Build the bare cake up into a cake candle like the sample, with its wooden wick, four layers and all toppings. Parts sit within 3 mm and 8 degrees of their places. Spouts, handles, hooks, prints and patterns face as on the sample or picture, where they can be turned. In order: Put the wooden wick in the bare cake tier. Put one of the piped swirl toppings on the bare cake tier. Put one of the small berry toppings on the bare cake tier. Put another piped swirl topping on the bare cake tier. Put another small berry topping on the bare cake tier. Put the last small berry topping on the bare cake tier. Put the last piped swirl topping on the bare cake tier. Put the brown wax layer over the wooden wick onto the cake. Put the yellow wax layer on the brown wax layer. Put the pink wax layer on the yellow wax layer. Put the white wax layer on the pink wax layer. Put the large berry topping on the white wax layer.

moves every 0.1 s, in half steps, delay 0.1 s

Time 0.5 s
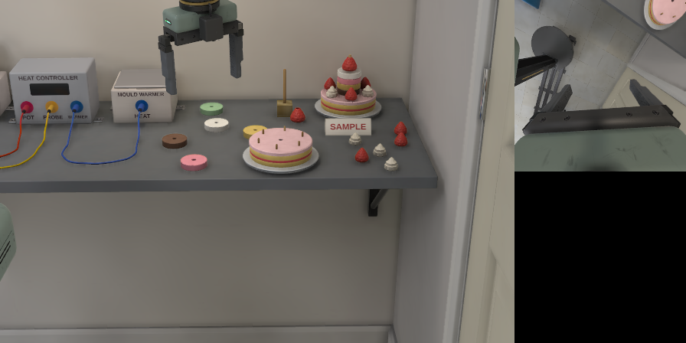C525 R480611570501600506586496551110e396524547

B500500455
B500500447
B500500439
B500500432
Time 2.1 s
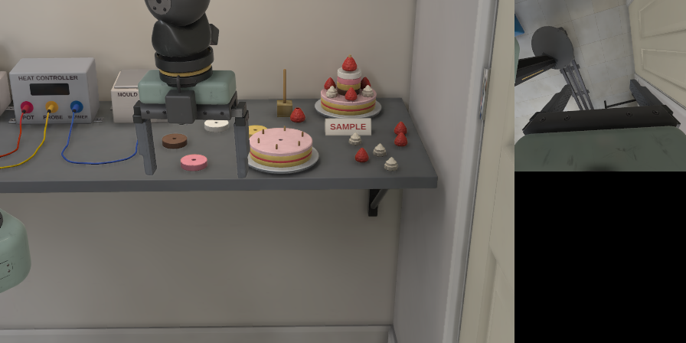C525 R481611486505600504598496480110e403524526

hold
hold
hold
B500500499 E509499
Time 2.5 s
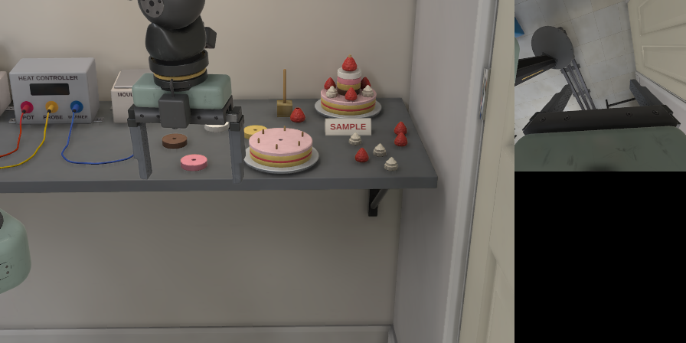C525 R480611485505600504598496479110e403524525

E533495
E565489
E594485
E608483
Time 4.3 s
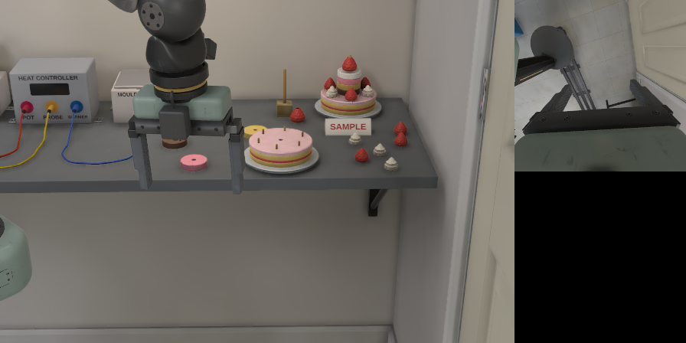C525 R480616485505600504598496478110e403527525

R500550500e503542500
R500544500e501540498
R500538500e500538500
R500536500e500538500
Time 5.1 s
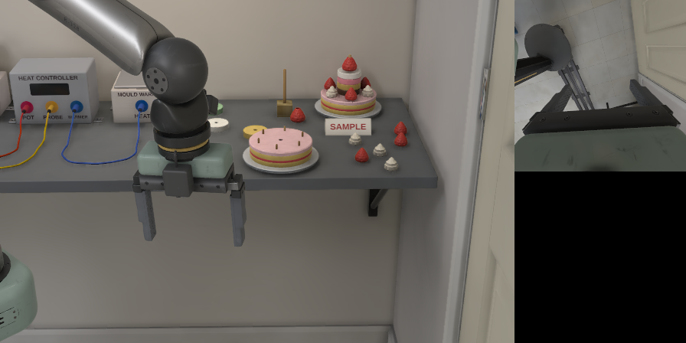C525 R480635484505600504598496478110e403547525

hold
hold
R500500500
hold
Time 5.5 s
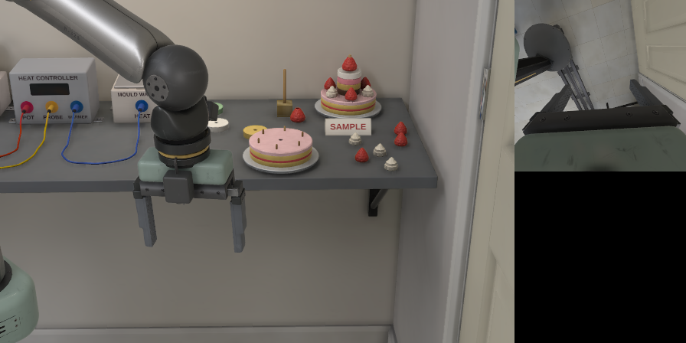C525 R480636485505600504598496478110e403548525

hold
R502502501
R512504511503496497500
R527508527505492491500
R546512548505486486500
R561516570507480480500
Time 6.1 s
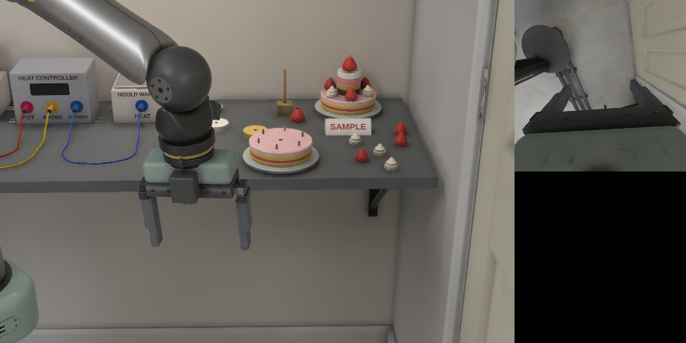C525 R485637489510599506598492482110e404549526

R575516587510476474500
R585516609512474468500
R591514630513474464500
R590512646513474461500e514504505
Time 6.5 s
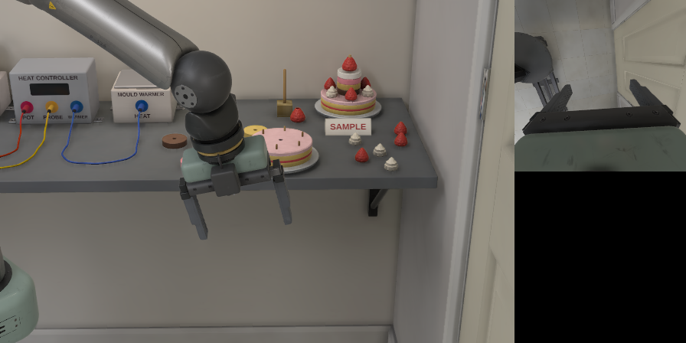C525 R502641510528594517596472499110e407549528

R585508657513474458500
R574504664513478458500
R561502670510482461500
R543504669508488464500
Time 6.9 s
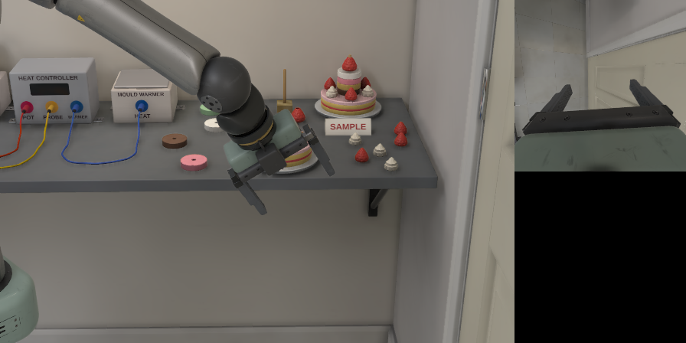C525 R518642540548582530584447511110e411550529

R525506666506494468500
R509510665507502477500
R500508673512512486500
R491502683521518497500e551524518
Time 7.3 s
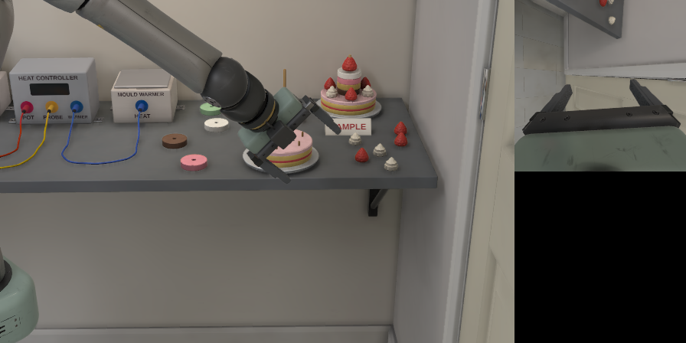C525 R524644581565567536569428510110e419553534

R478494683532522506500e558530516
R462488677536526513500e558532516
R445484662537528519500e555534519
R429482645534526525500e552534519
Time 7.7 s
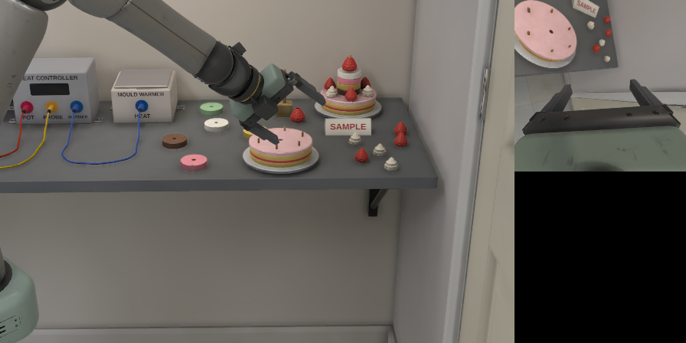C525 R518643621567563539573434480110e431560538

R416480626530526529500e547534520
R409480609526524534500e542534521
R405480590522522535500e539534519
R405476571518520534500e535532518
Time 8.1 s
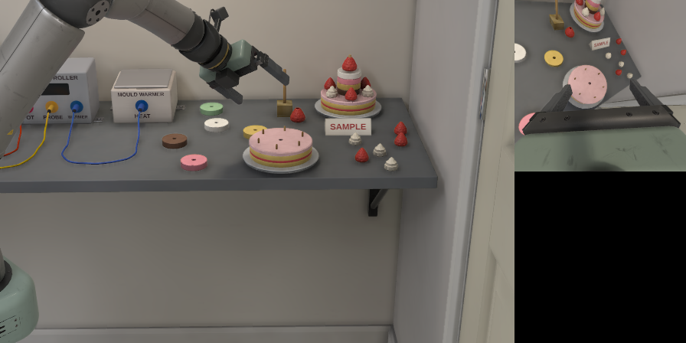C525 R499639647559569541579460453110e441568543

R409476555513516533500e531530516
R415476542511514533500e526526515
R424476532508512531500e522524514
R435480523504508525500e519522512
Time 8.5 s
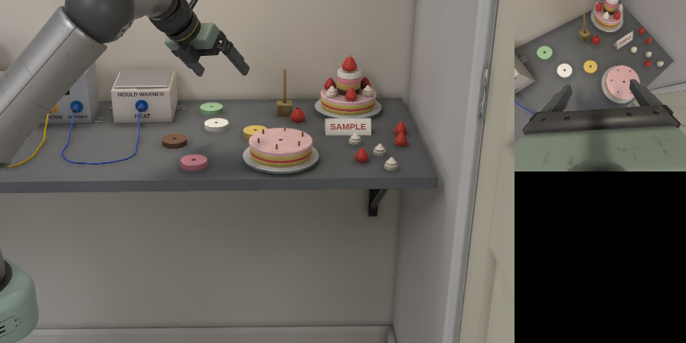C525 R479633659545579541579486440110e446574546

R447482515503506521500e516518509
R458484508501504517500e512514508
R472490505501502511500e507510504
R487496502500502506500
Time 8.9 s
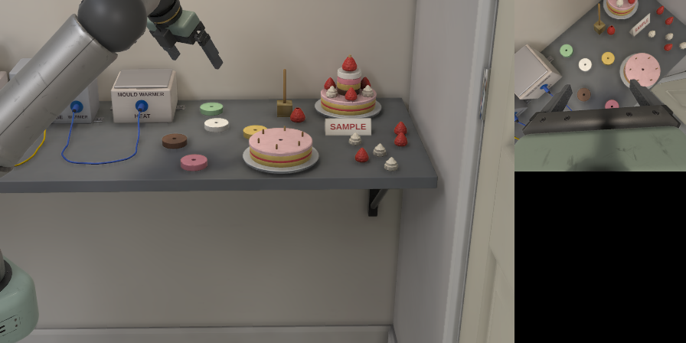C525 R468629662535584541577499437110e449577548

hold
hold
R520510520503498497460
R540520543507498495460
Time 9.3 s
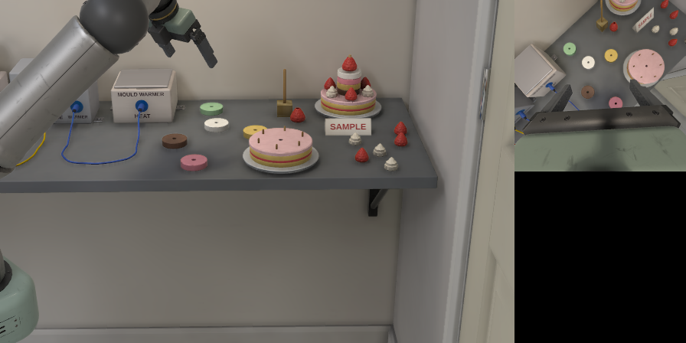C525 R467629662534585541577500436110e449577548

R556530560508498494460
R565532568509498492460
R570536572511498491462e525554554
R571536573512498489500
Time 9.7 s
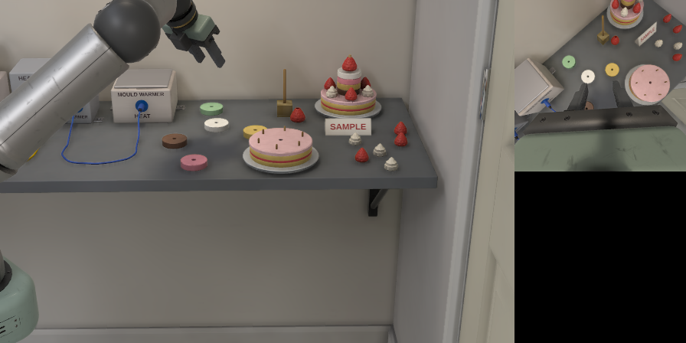C525 R481636676537580546578500437023e454588560

R571536573514498491500
R570536575512498492500
R573536575511498491500
R571534573512498489500
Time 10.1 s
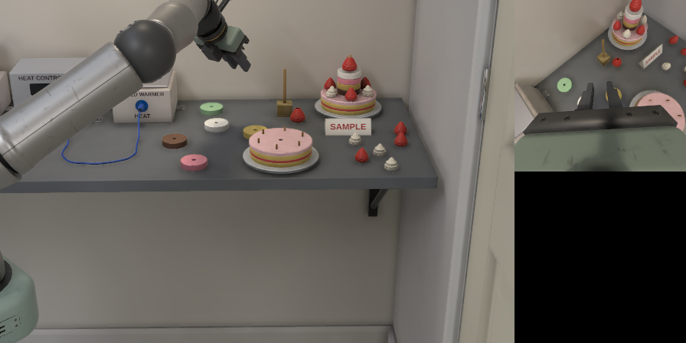C525 R496644692541574554579500439023e457601574

R562530563511498491500
R549524551509498492500
R529512531
R512504511
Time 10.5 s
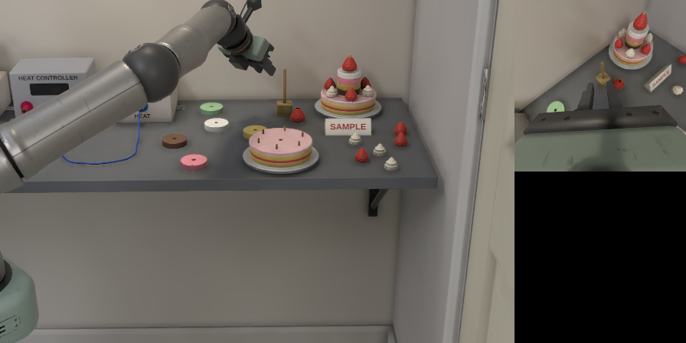C525 R508650705544568559580500440023e455611584

R503498503
hold
hold
hold
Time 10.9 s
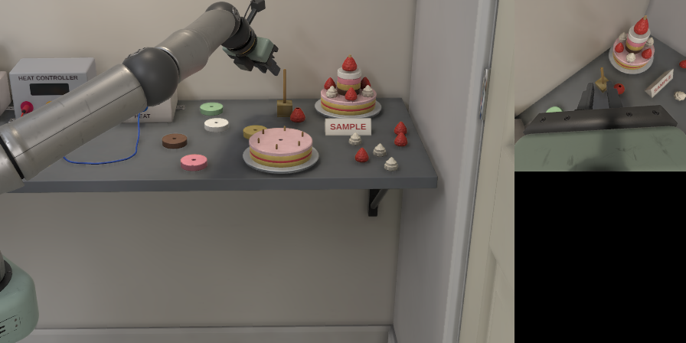C525 R509650705545567559580500440023e455612585

R511508509501500498500
R521518518503502497500
R527526529503502497500
R532522533504500498500
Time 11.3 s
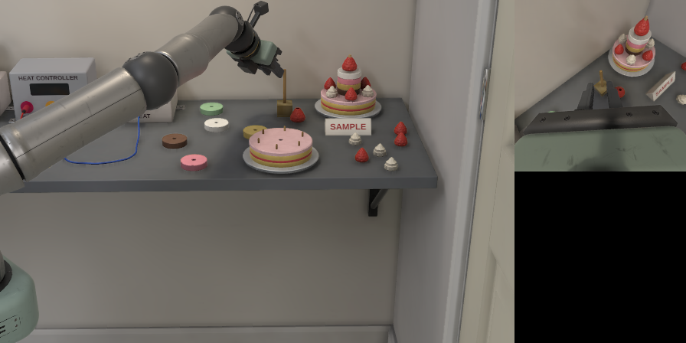C525 R513654709546565560579500439023e453617590

R528520532504500498500
R523514525
R512506516
hold
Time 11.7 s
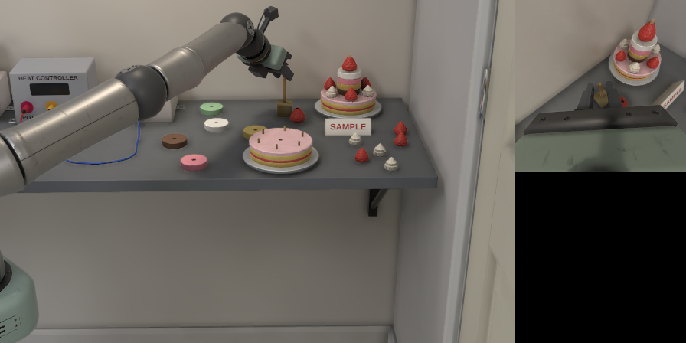C525 R518657715546564561579500439023e446625600

R502498501
R502500501500500500497
hold
R501500498500500500497
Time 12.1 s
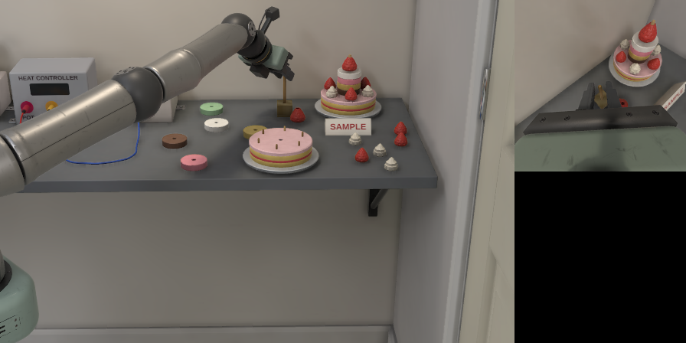C525 R518657715546564561579500439020e446626601

hold
R500500500500500500497
hold
R500500500500500500497
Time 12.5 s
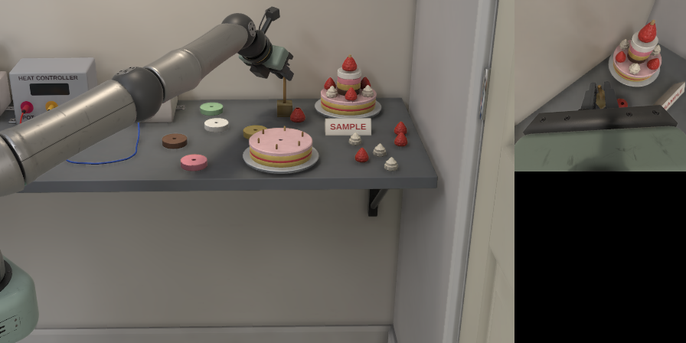C525 R518657715546564561579500439014e446626601

hold
R500500500500502500497
hold
R500500500500500500497
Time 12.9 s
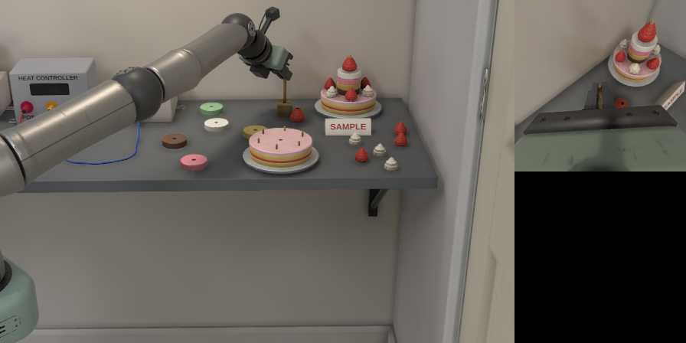C525 R518657715547564561579500439007e446626601

hold
R500496500
R499476502
R498454499
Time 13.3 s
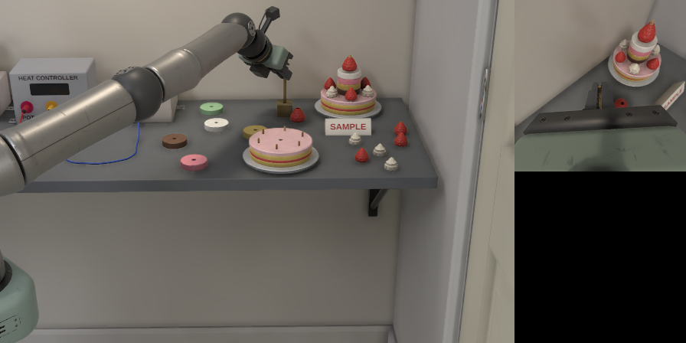C525 R518655715547564561579500439005e445625602

R499446486503502497506
R502452467504504495500
R516470442508506494500
R524490428512508489500e563448393
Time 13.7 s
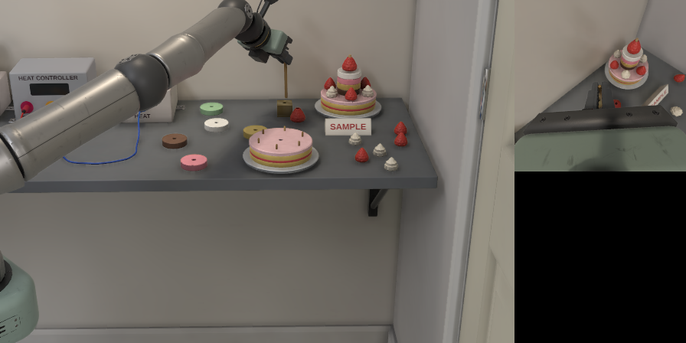C525 R519645708551560561577500436006e453615590

R543500421516512488500e549460402
R562498427518514486500e532474424
R578496430516516485500e523488440
R583494429517516483500
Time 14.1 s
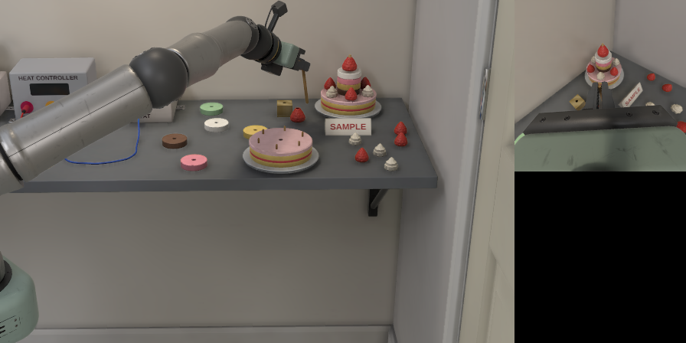C525 R533644691564546562570500428006e461608572

R583494429516516482500
R585494428516516482500
R587498435516516482500
R593504446514516481500
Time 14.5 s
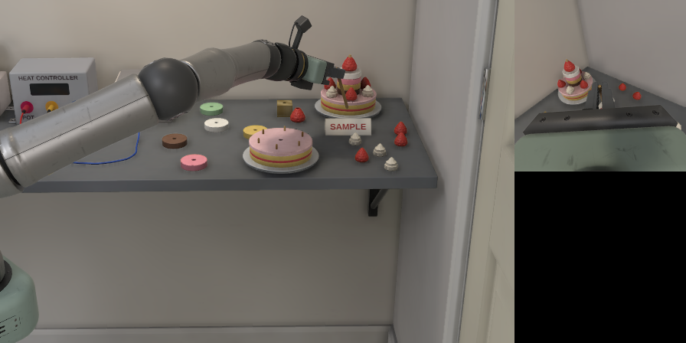C525 R551643675576529558560500420006e466612562

R586516469512512484500
R575522491509508487500
R548518503505506491500
R521510503
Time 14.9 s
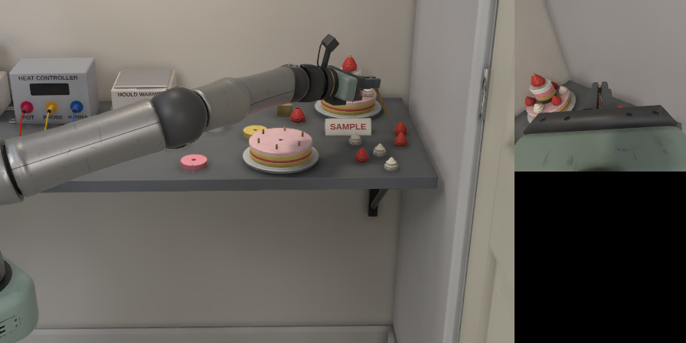C525 R567647672582518554555500416006e468625567

R506500500
hold
hold
hold
hold
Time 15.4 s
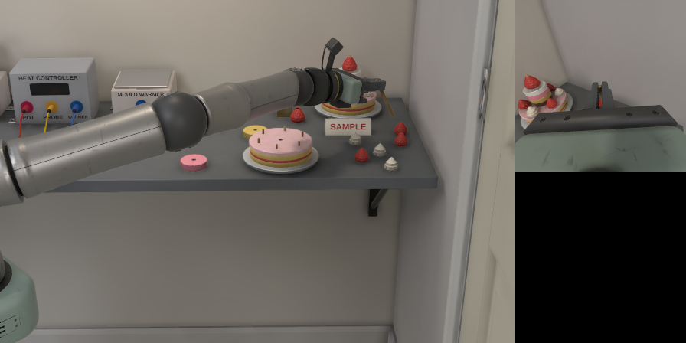C525 R568647672583517553554500416006e467625567

R517508515503500497500
R533516526507500492500
R536526529505500491500
R531524522505500491500
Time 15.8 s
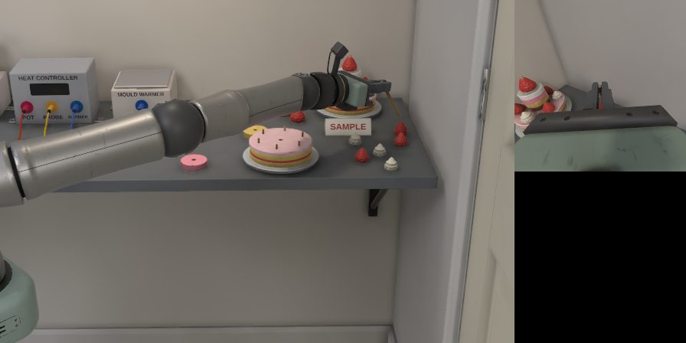C525 R573650675583513554554500416006e466631574

R518526516
R506528505
R500522497
R497518497
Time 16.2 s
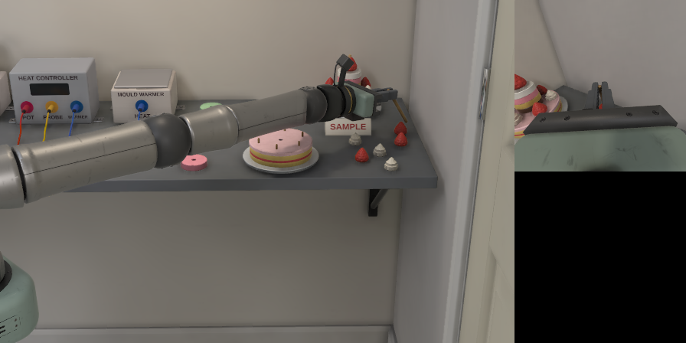C525 R576656678583510554555500416006e459643586

R494510495
R487502494499500502500
R485498490497500503500
R484498488496500505500
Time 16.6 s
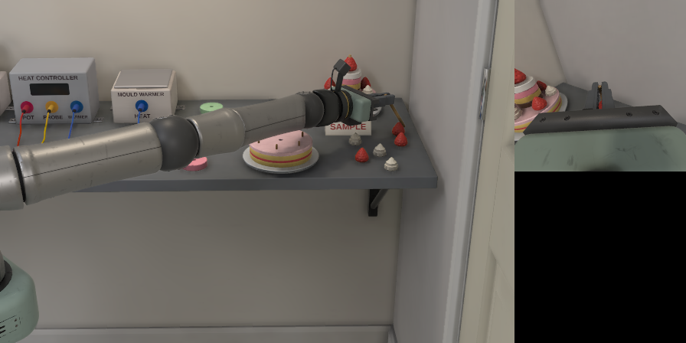C525 R574657676583511554554500416005e464639579

R485498490498500506500
R487498491496500507500
R488498492495500506500
R491496492495500506500
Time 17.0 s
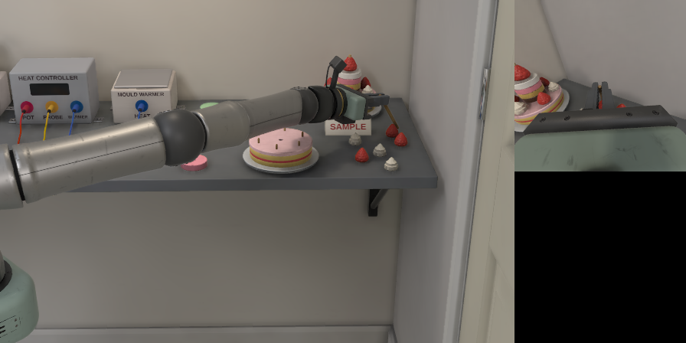C525 R570657674583516553554500416006e466634573

R491500495
R494500498500500503500
hold
R500498500
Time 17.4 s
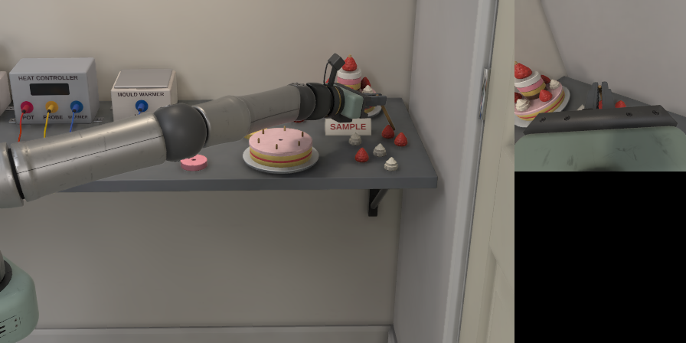C525 R569656673582519553554500416006e467631571

hold
hold
R494500498497500503500
R491500495496500505500
R488498492495500506500
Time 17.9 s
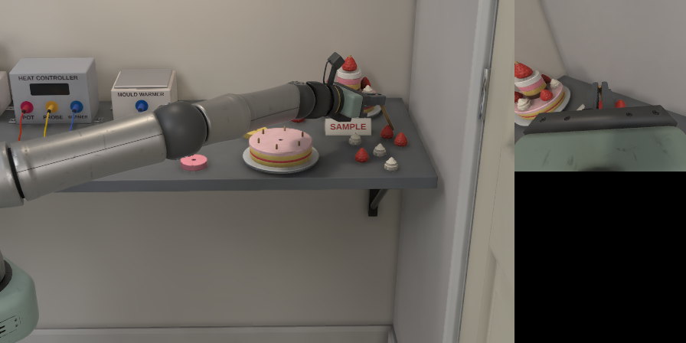C525 R568656673582521553554500416006e467630570

R487498494495500506500
R487498494496500507500
R490500494496500507500
R490498494495500506500
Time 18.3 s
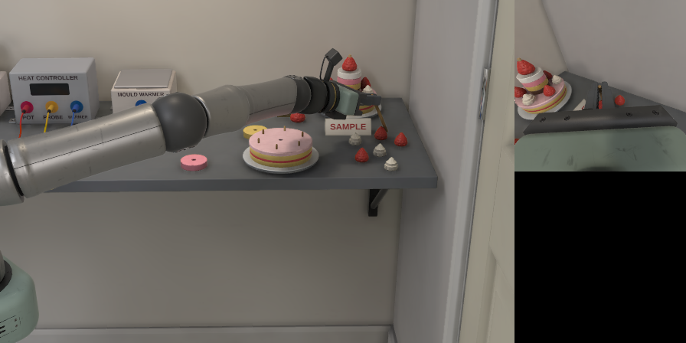C525 R566656671581527552554500416006e467625568

R488500495496500507500
R488498495496500507500
R490496494496500505500
R497480497497500503500
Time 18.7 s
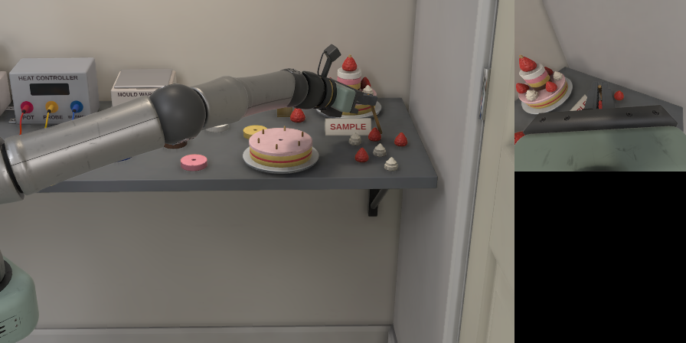C525 R563656670580532552554500416006e467622566

R508468499
R534472492499502502500
R558486482500506500500
R564494479500506500500
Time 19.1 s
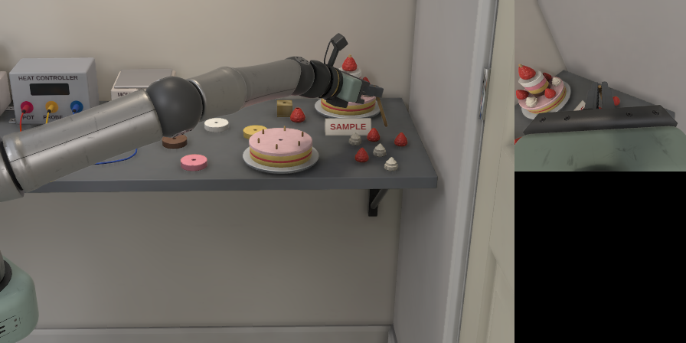C525 R570650668580533550553500415006e466621570

R558498482500506500500
R537500488
R515502495
hold
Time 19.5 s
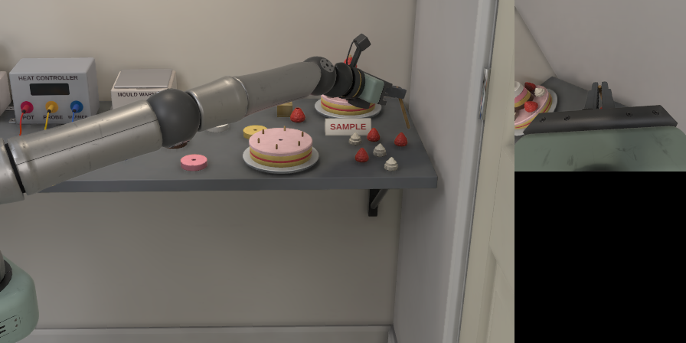C525 R578650665581533548550500414006e464628577

hold
hold
R498512499
R497526500
R496532499
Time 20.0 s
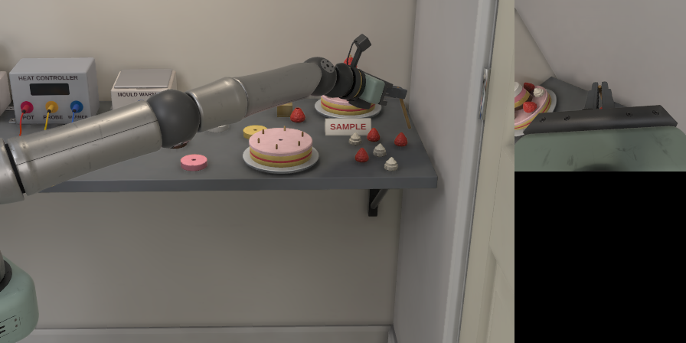C525 R578652665581533547550500414006e464628576

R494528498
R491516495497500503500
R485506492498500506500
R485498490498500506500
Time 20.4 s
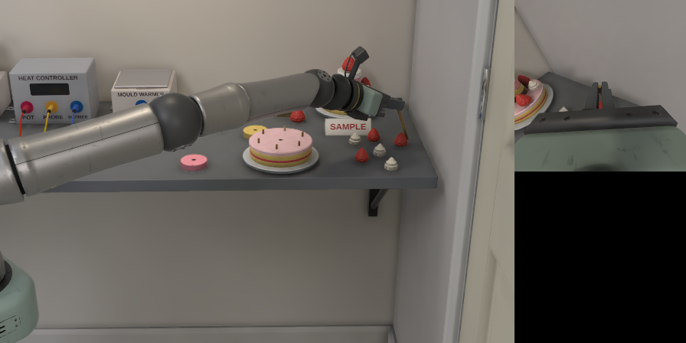C525 R577657665581534547550500414006e465628574

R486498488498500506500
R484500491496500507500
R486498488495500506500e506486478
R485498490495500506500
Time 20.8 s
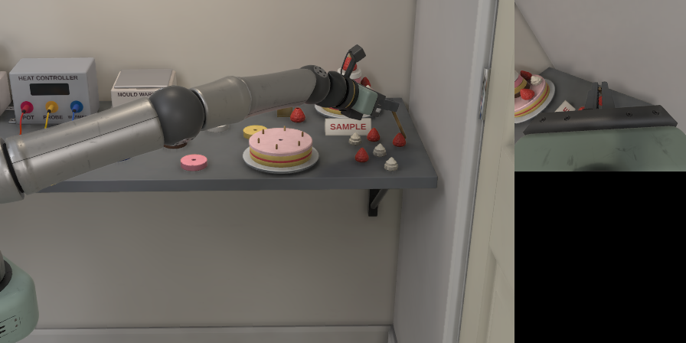C525 R573656662579540546550500414006e467622568

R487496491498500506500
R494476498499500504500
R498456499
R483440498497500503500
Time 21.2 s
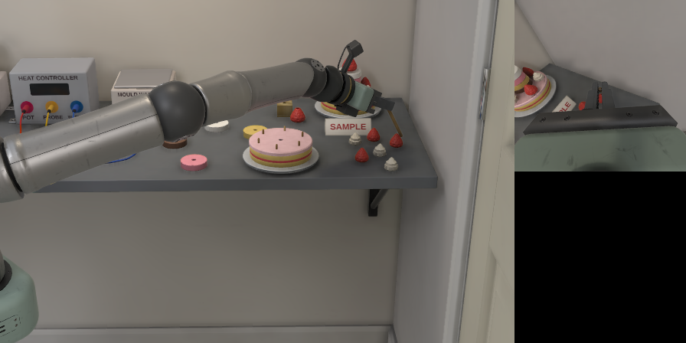C525 R571653661578543545550500414006e467619566

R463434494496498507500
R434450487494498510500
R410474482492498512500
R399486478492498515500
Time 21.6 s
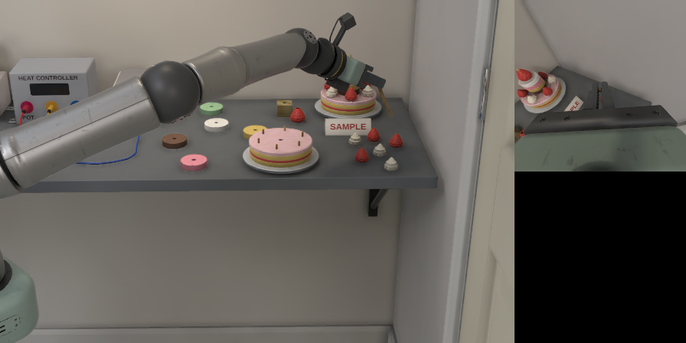C525 R560641659575549544551500414006e464604557

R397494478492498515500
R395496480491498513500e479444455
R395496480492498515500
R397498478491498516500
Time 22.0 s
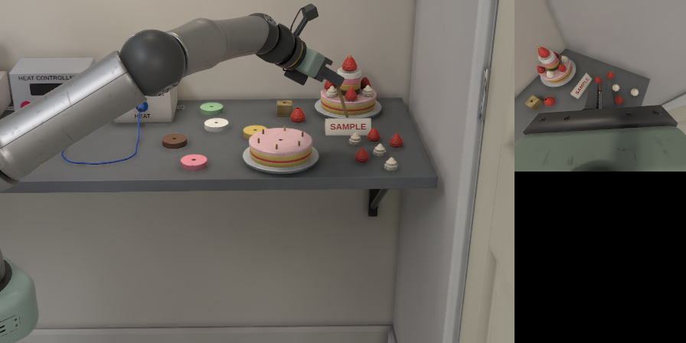C525 R537639654569559542552500415006e460590547

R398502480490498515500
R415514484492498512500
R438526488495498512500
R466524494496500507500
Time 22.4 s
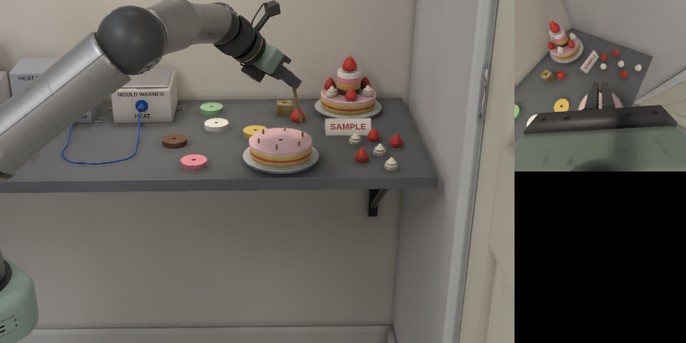C525 R517641650562567540554500416006e455582542

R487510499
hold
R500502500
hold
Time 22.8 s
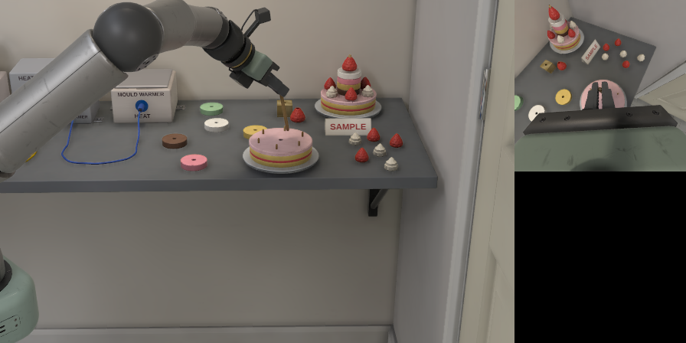C525 R514643650561569539554500416006e454582542

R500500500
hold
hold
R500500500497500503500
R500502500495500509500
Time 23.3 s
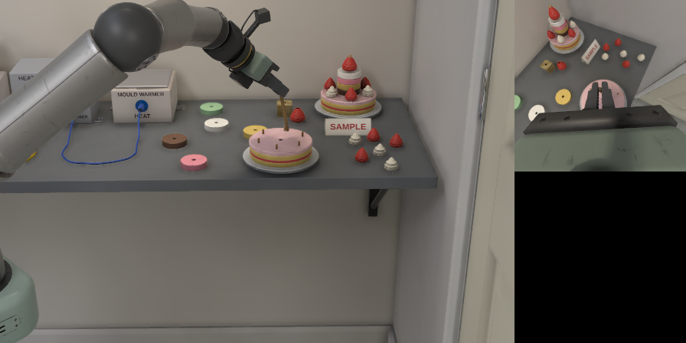C525 R514643650560570538554500416006e454582543

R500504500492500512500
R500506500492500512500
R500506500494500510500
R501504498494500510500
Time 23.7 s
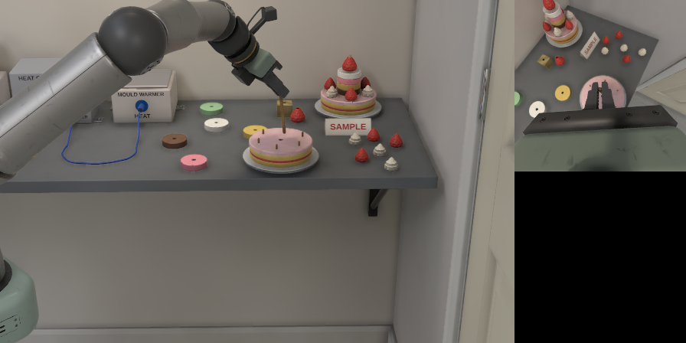C525 R514644650554577534554500416006e456585544

R500504500492500512500
R500506500494500510500
R500510500496500507500
R500512500
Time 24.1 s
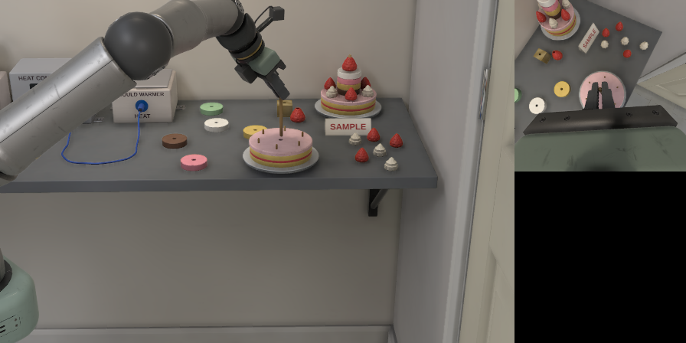C525 R514645649548582531554500416006e457587546

R502514501
R500514500
hold
R500504500
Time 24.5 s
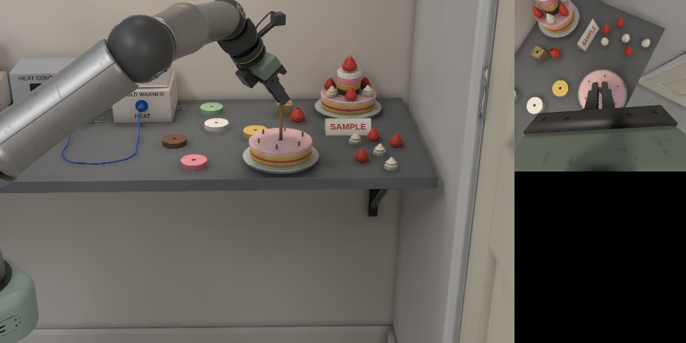C525 R514648650548582531554500416006e458588547

hold
hold
R500510500500500500490
R500518500499500502500e507512501
R500524500e510516501
